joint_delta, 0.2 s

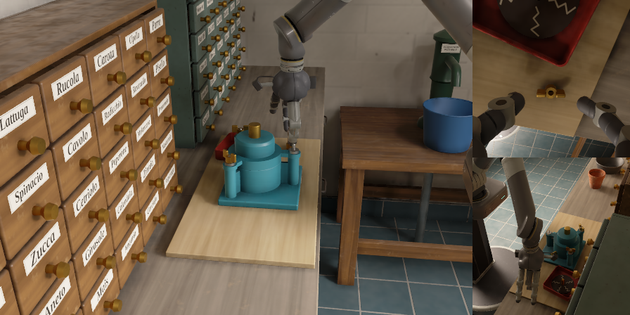R joints 6 37 -31 95 5 61 12, 573 -286 904, 1 -3 -100, 30 -95 4, 66, tips 0 -46 176, 30 125 157, 0 43 178, -30 124 157. Torso joints 707. Camera 394 1028 1453, 22 -88 -43, -97 -24 -2

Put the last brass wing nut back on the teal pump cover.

R499500501503502492499501t500500500i500500500m500500500r500499500
